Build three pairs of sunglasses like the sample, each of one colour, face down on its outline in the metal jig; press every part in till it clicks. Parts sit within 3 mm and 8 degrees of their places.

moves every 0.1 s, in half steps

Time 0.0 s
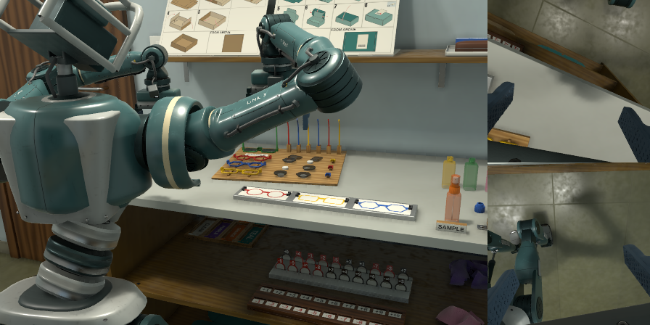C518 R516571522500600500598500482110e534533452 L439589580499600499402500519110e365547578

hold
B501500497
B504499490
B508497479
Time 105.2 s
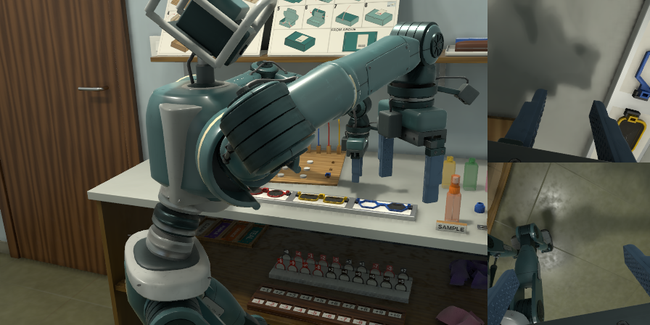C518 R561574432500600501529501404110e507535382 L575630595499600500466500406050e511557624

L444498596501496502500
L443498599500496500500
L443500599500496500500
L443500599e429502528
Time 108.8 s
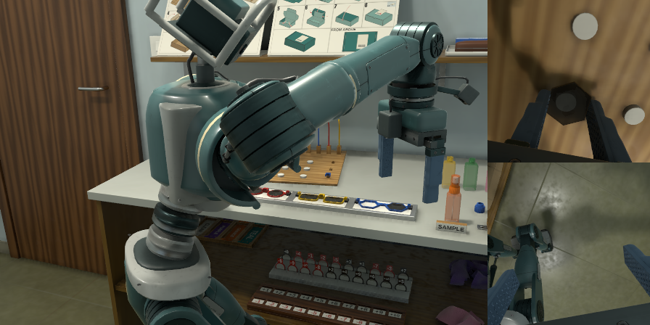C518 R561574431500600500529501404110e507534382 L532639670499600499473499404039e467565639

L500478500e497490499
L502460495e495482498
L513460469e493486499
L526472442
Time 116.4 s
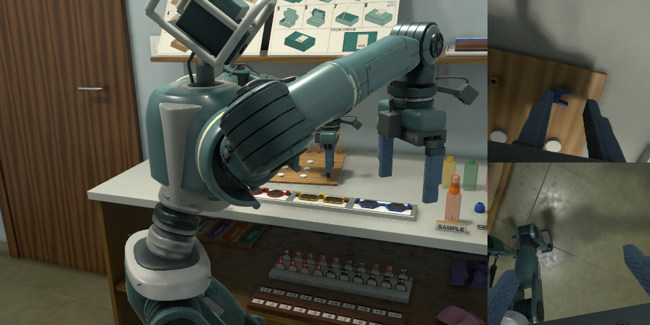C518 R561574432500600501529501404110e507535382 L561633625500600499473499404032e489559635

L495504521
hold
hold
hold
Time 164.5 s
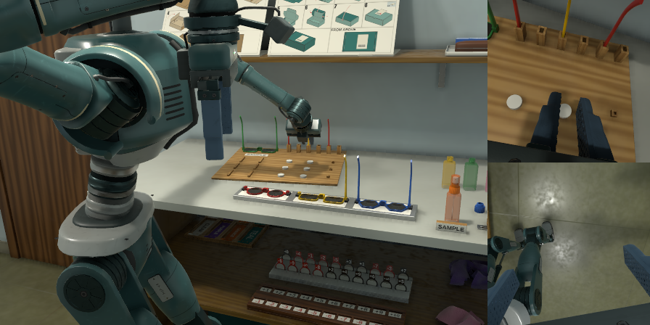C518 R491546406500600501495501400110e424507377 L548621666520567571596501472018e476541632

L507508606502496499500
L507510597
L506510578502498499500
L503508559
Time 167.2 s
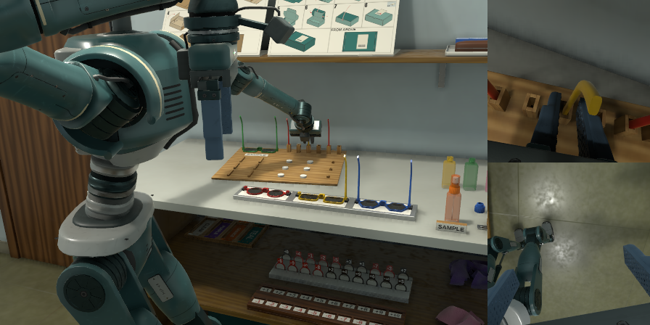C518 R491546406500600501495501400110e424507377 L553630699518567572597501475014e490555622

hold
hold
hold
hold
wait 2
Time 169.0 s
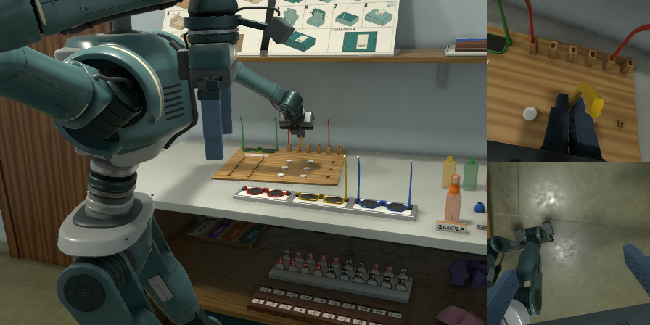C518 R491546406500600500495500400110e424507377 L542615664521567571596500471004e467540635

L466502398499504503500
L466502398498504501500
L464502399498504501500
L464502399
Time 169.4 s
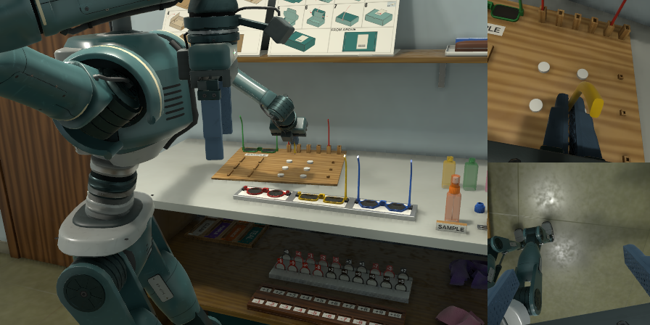C518 R491546406500600500495500400110e424507377 L535615645523567570595500469004e464540636

L466504398496504502500e521498496
L466504398496504502500e532494493
L464504399499504503500e541500488
L466508398499504503500
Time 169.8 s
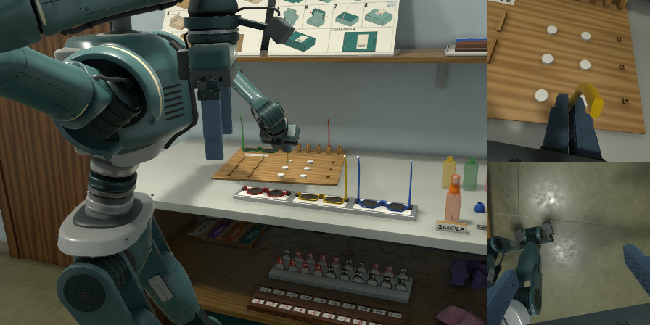C518 R491546406500600500495500400110e424507377 L527615620525569568594501465004e470540634

L467514400498504501500
L470516401498504501500
L485518400
L506520402498502501500e593524441
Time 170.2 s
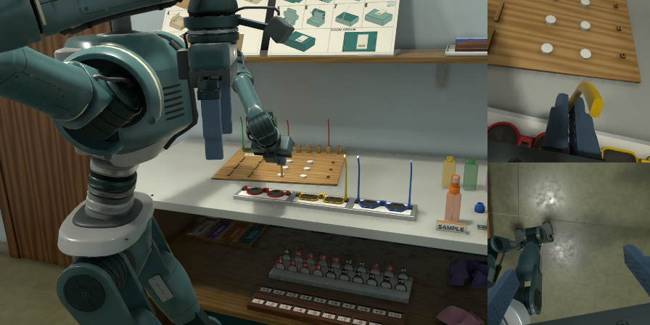C518 R491546406500600500495500400110e424507377 L522618601527569567593500463004e485544627

L537518423498502501500e581516443
L558512446e562508450
L555508467
L540504482
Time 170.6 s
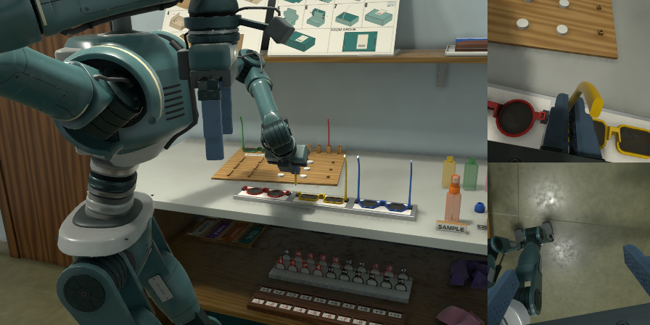C518 R491546406500600500495500400110e424507377 L532621588526570567593501462004e500547616

L520502492
hold
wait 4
L501500502
hold
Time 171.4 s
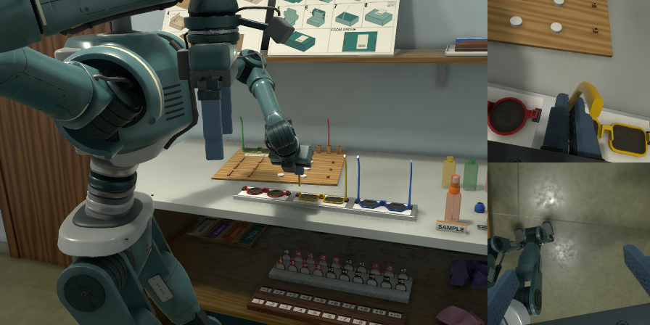C518 R491546406500600501495501400110e424507377 L534621588527570567593501462004e501547615

hold
hold
L498512501501500502500
L499524503
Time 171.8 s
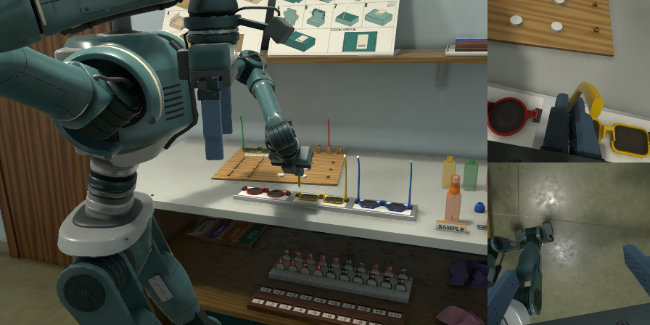C518 R491546406500600501495501400110e424507377 L533623588526570567593501462004e501548615

L499524503
L500514500
L499510498
L500510500
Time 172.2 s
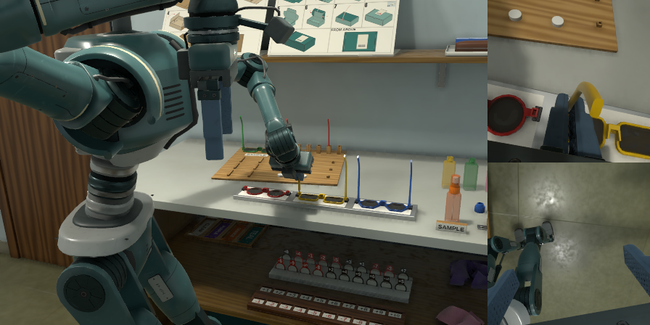C518 R491546406500600501495501400110e424507377 L533626588526570567593501462004e501549614

L500518500
L501524502
L500520500
L499518503
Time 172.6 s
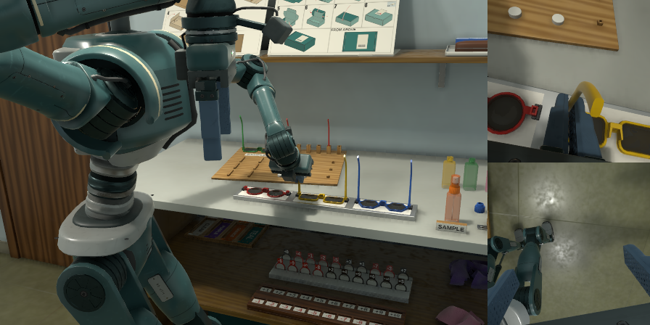C518 R491546406500600501495501400110e424507377 L533627588527569568593501462004e502551613

L499510503
L499502503
L501500502
hold
hold
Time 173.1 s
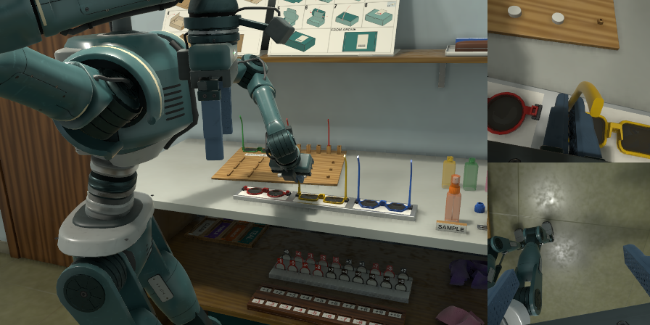C518 R491546406500600501495501400110e424507377 L534627588526570567593501462004e501551614

hold
L501500502500500500510
hold
hold
hold
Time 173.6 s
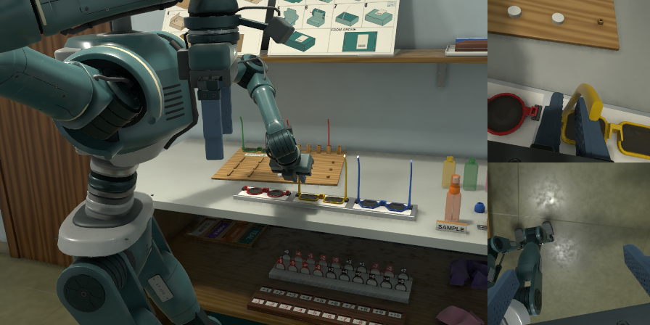C518 R491546406500600501495501400110e424507377 L534627588526570567593501462014e501550614

L498498496
L493486486
L485472476
L468470481e503486501
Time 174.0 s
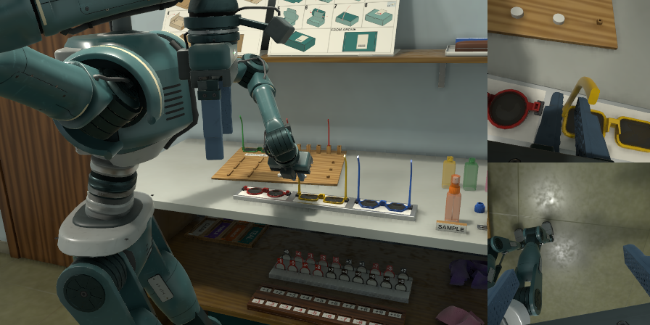C518 R491546406500600500495500400110e424507377 L532624585526570567593501462014e502550613

L448476495
L428486521
L416496547
L438500572500498500500
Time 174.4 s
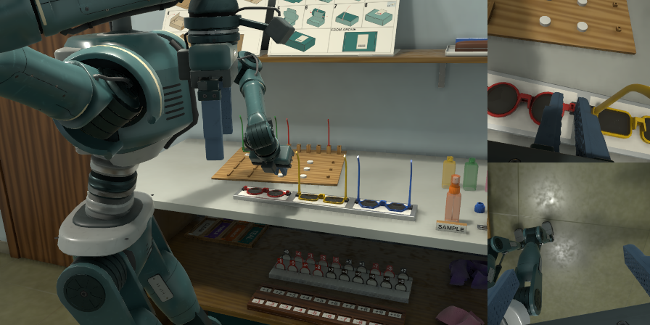C518 R491546406500600501495501400110e424507377 L518621589527570567592501462014e495548619

L469500592
L497498603502496499500
L512498606503496501504
L518498605503496501500
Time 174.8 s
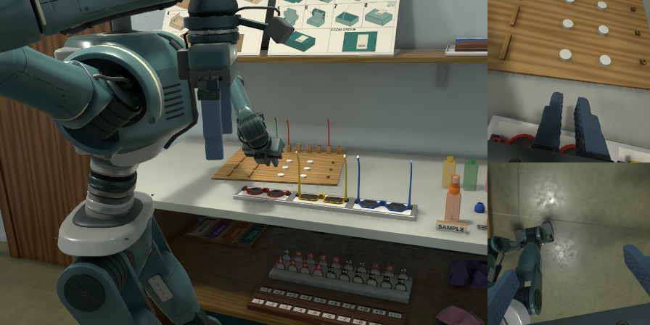C518 R491546406500600501495501400110e424507377 L515621610525569568593501464018e475544632

L521496606502496499500
L521496606502496499500
L521496606502496499500
L521496606502496499500
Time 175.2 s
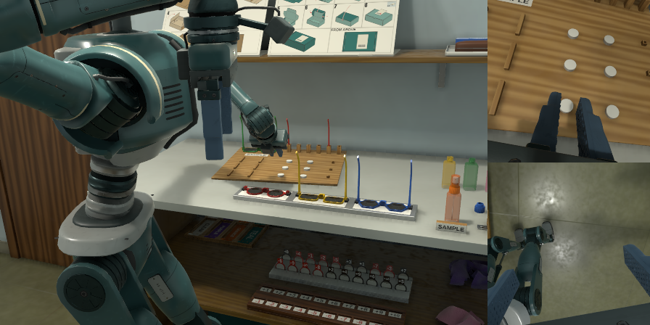C518 R491546406500600501495501400110e424507377 L520620633523569569594502467018e460541637

L519496607502496499500
L518500605502496499500
L519500607502496499500
L521502606502496499500
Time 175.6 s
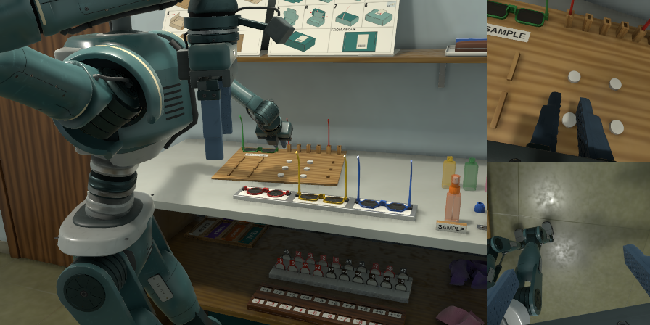C518 R491546406500600501495501400110e424507377 L524620656521568571595502470018e454541638

L520504604
L519508603502496499500
L521508602
L520510596502496499500
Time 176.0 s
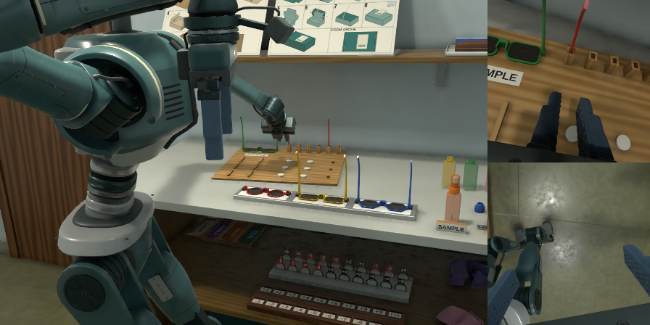C518 R491546406500600501495501400110e424507377 L529621679519567572596502473018e457541637

L516512584
L513510561
L509506540501498497500e528500497
L506504520
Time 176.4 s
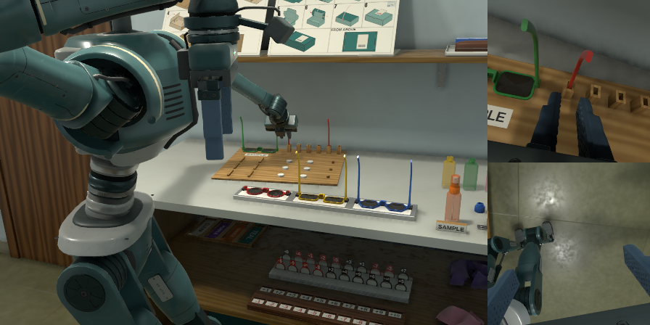C518 R491546406500600501495501400110e424507377 L531623693518566573597501475018e463542636

L505500504500500500500
hold
hold
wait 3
L499502498
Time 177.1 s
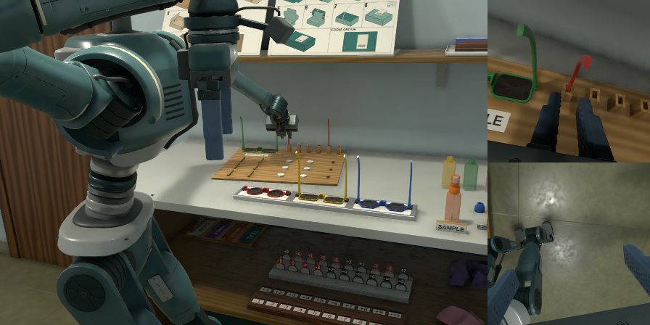C518 R491546406500600501495501400110e424507377 L532623694518566573597501475018e464542636

hold
hold
hold
L506510515
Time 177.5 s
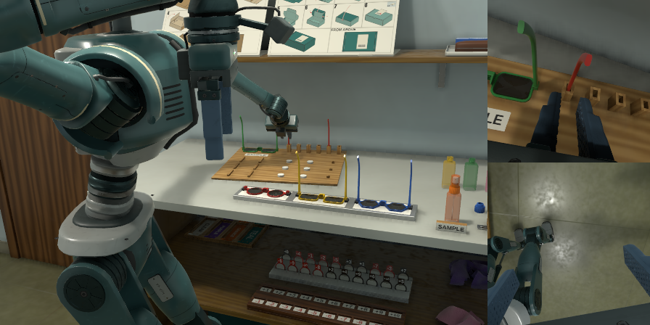C518 R491546406500600501495501400110e424507377 L532624694518566573597501475018e464542636

L509520531
L512522537
L510520533
L506518524497502499500
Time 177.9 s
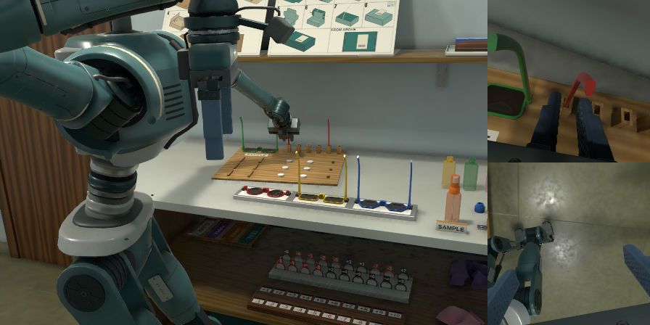C518 R491546406500600501495501400110e424507377 L534628701518566572597501475018e471545634

L504516516
L503510510500500500500
L503506505
hold
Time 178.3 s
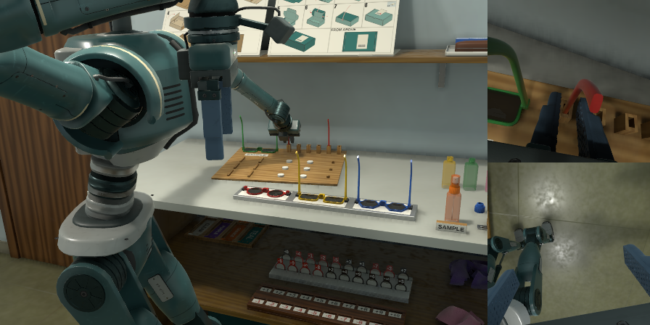C518 R491546406500600501495501400110e424507377 L535630703519567572597501474018e474547632

hold
L500500500500500500482
hold
hold
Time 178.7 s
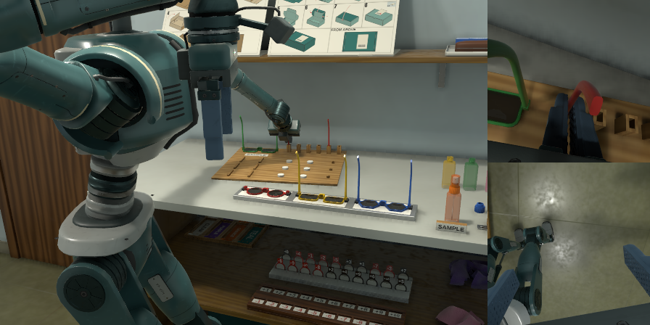C518 R491546406500600501495501400110e424507377 L534630703519567572597501474004e474547632

hold
hold
hold
L500480500
L500460500
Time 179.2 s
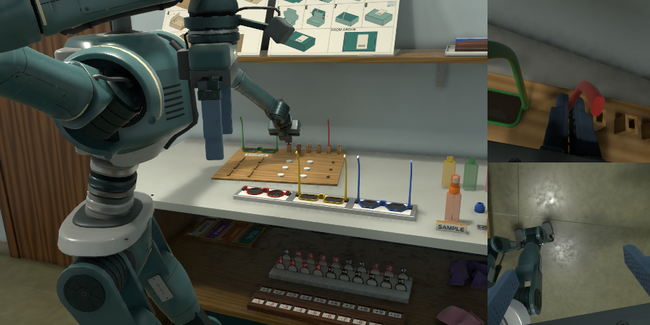C518 R491546406500600500495500400110e424507377 L535629703519567572597501474004e473546633

L499444498
L497442495
L494454476
L487468453
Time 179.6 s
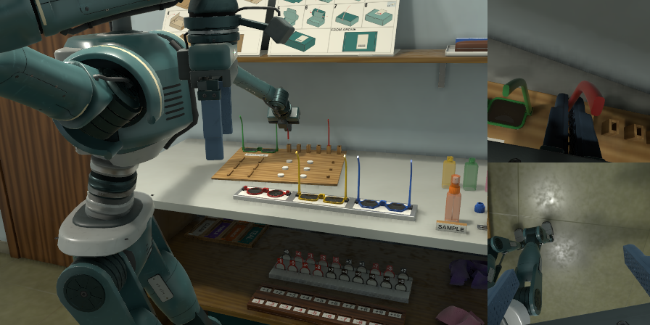C518 R491546406500600500495500400110e424507377 L534618701519567572597501474004e465542636

L481484424
L477496406500502500500
L477500397
L477500397498504501500
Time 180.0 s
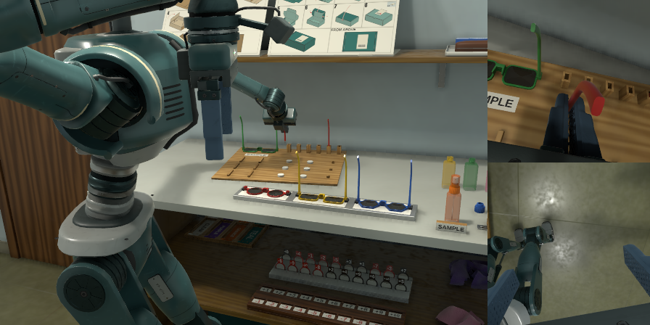C518 R491546406500600500495500400110e424507377 L529615683520567572596501473004e454540638

L476500396498504501500
L477502397498504501500
L477504397498504501500
L476502396498504501500
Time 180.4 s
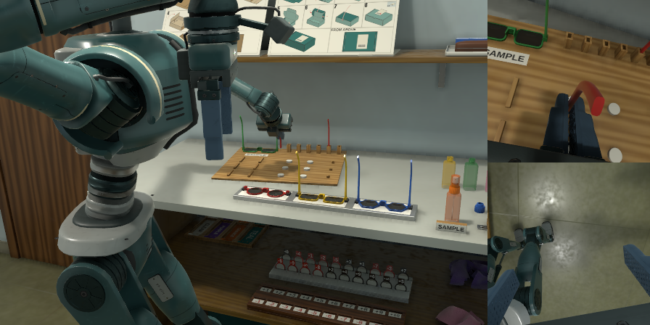C518 R491546406500600500495500400110e424507377 L524615660522567571595501470004e449540638

L476502396498504501500
L476502396498504501500
L476502396498504501500
L477502397498504501500
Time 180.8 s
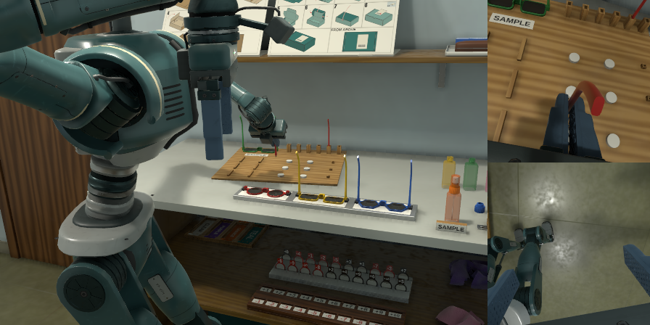C518 R491546406500600500495500400110e424507377 L519615641524568569594500467004e452540638

L477506397499504503500
L476510396497504504500e569510490
L477512397e581512483
L481514397498504501500e594520472
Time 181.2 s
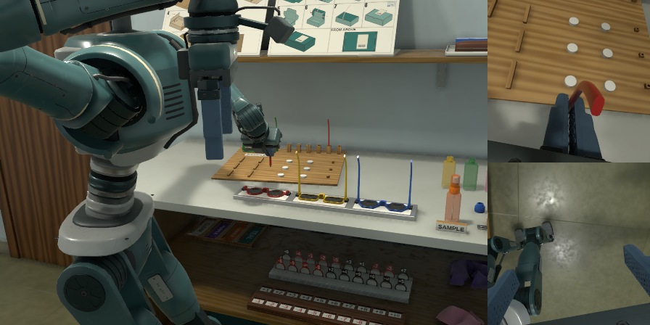C518 R491546406500600500495500400110e424507377 L513616616526569568593501464004e465543635

L497520398e608528461
L519520405498502501500
L544516424498502501500
L559512448
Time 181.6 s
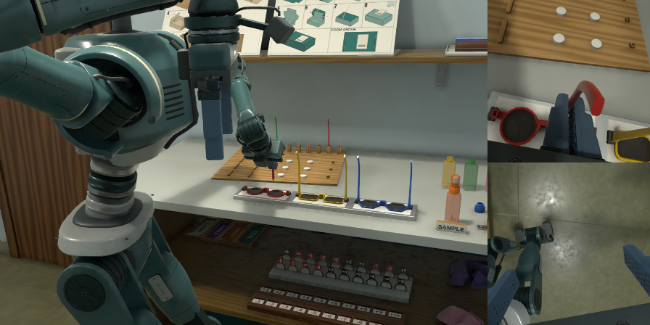C518 R491546406500600500495500400110e424507377 L517620596527569567592501462004e487549625

L554508470
L540504482
L520502492
hold
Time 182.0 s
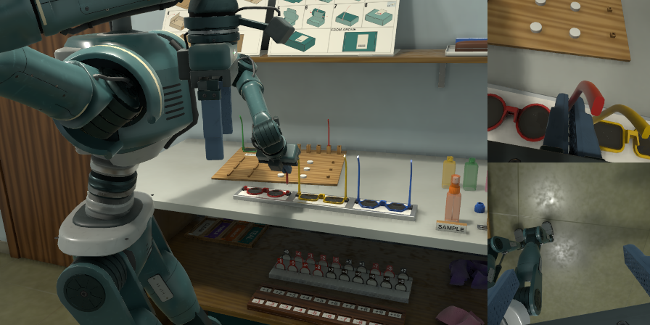C518 R491546406500600500495500400110e424507377 L525621591527570567592501462004e494550620

hold
hold
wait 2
L501498502
hold
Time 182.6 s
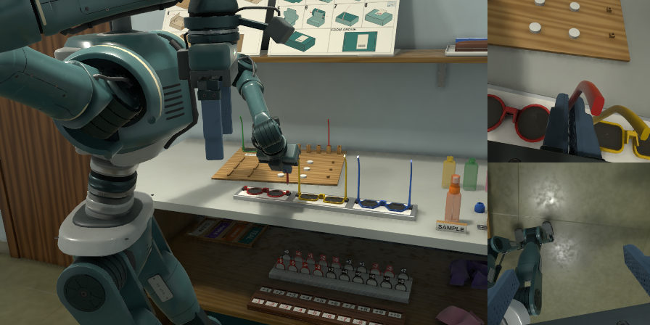C518 R491546406500600501495501400110e424507377 L525621591527570567592501462004e494550621

hold
hold
L499514498
L499528498500502500500
L499526498
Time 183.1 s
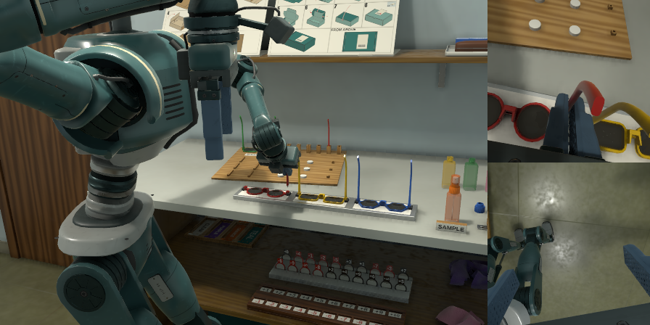C518 R491546406500600501495501400110e424507377 L525624591527570566592501461004e494551620

L499514498
L500508500
L500510500e506500495
L500518500
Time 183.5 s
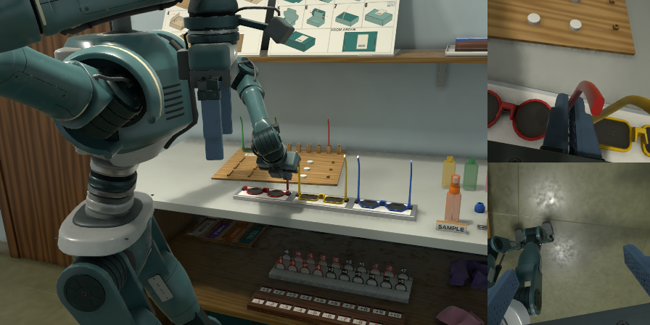C518 R491546406500600501495501400110e424507377 L525626591527570566592501461004e495552619

L500522500
L500520500
hold
L499510503
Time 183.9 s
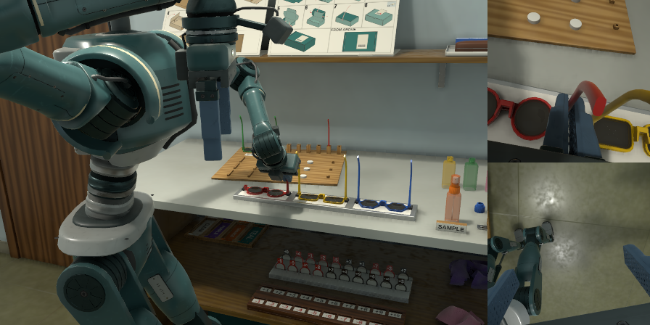C518 R491546406500600501495501400110e424507377 L525627591528568568592501461004e496553618

L499502503
hold
hold
hold
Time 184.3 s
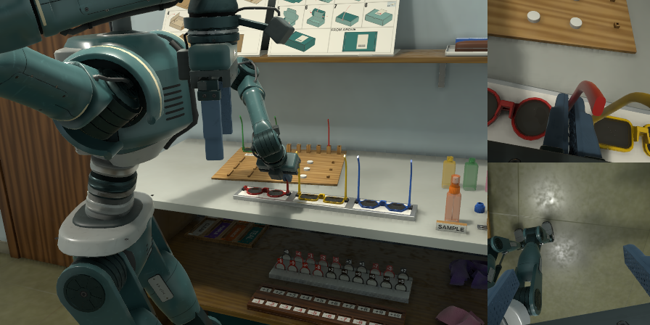C518 R491546406500600501495501400110e424507377 L525627591528570566592501461004e495553619

L500500500500500500510
hold
L500500500
hold
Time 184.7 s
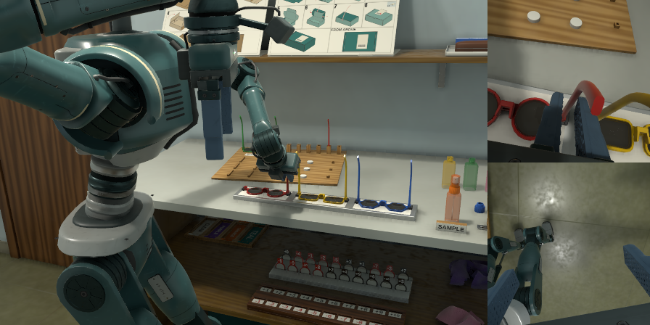C518 R491546406500600501495501400110e424507377 L525627591528570566592501461014e495553619

L497494495
L493482481
L481472476
L468470481
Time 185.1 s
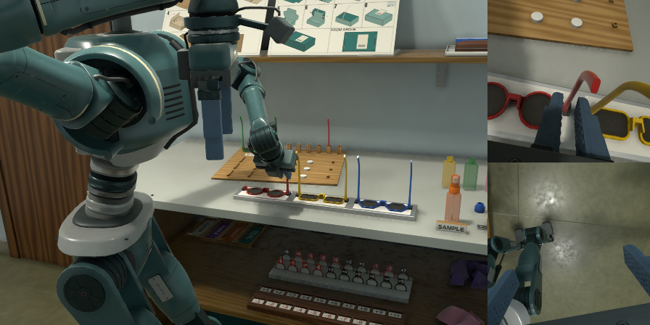C518 R491546406500600501495501400110e424507377 L522623588528570566592501461014e496553618

L448478500
L428490521e468494525
L426488545
L444474562
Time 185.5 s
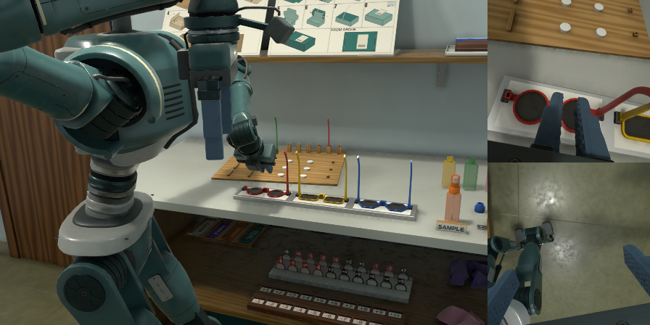C518 R491546406500600501495501400110e424507377 L509619594528570566592501461014e489551624

L471462571
L502452573
L522452570
L527458565
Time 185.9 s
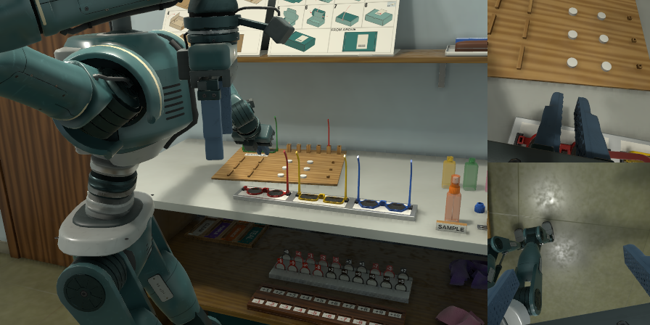C518 R491546406500600501495501400110e424507377 L509610609527570566592501461014e468543635

L522470556
L516482541
L510490524
L505496511
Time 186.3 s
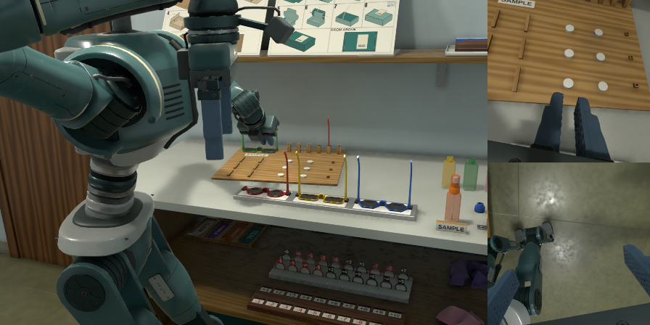C518 R491546406500600501495501400110e424507377 L512606616527570566592501461014e457540637

L501500502
hold
hold
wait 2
B503505500
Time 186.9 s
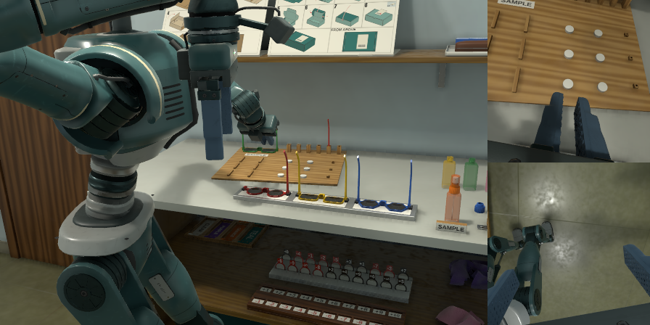C518 R491546406500600501495501400110e424507377 L513606616527570566592501461014e457540637

B506513500
B510522499
B511525499
B510524499
